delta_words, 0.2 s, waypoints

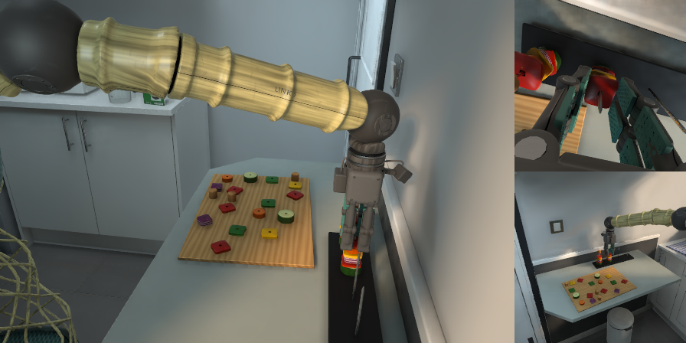R 186 430 633, 0 100 1, -16 1 -99, 33. Camera 525, 0 43 90, 100 -1 0

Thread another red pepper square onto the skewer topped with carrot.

R right 0 tipaway 0 open 12
